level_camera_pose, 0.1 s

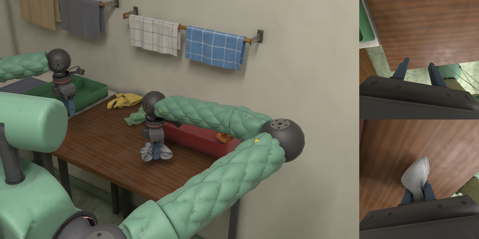R -75 849 1276, 1 100 0, 21 0 -98, 22. L -420 752 1434, 7 100 5, 59 0 -81, 50. Camera 903, 1 48 88, 100 -2 0
R481712569501600500521500402022 L395688608507600505559500419050

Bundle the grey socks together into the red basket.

R483706570500600500518501402021
